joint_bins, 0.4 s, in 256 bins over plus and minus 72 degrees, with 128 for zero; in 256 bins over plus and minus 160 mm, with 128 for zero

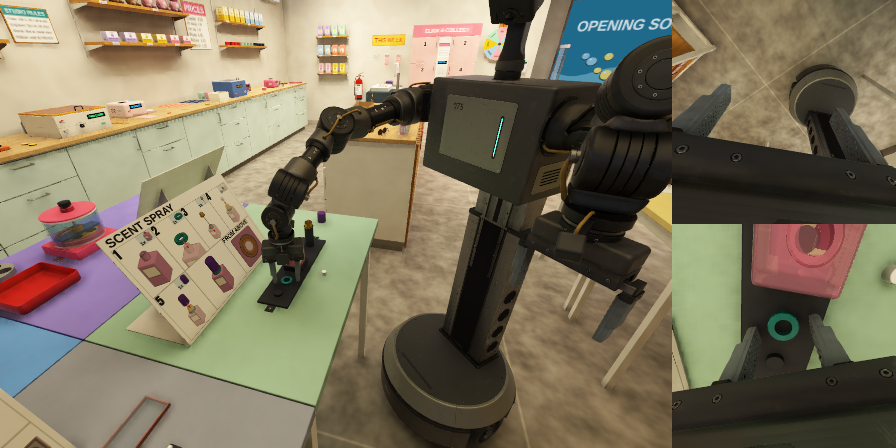R joints 87 -4 -130 42 -59 26 -105, 650 -111 27, 0 0 -100, -94 34 0, 54. L joints -31 125 32 126 -69 21 149, 398 422 275, 0 0 -100, 0 -100 0, 110. Torso joints 775. Base. Camera 824 571 592, -38 -78 -49, -89 45 -1

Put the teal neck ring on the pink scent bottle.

128 128 128 128 128 128 128 125 128 128 128 128 128 128 128 255 128 128 128 128
